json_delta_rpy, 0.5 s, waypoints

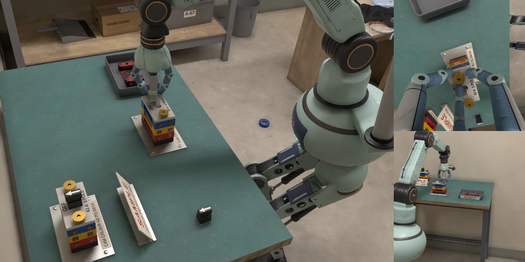R 521 126 113, -1 0 -100, -90 44 1, 31, tips 0 -24 146, 20 11 147, -20 12 146. Camera 505 1014 796, -9 -73 -68, -100 5 9

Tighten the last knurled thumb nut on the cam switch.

{"arm": {"position": {"x": 0.4, "y": -0.4, "z": 0.6}, "rotation": {"roll": 0.1, "pitch": -0.5, "yaw": 24.0}, "thumb": {"thumb_x": 0.0, "thumb_y": 0.1, "thumb_z": 0.0}, "index": {"index_x": 0.7, "index_y": 0.0, "index_z": 0.1}, "middle": {"middle_x": -0.3, "middle_y": 0.6, "middle_z": 0.3}}}
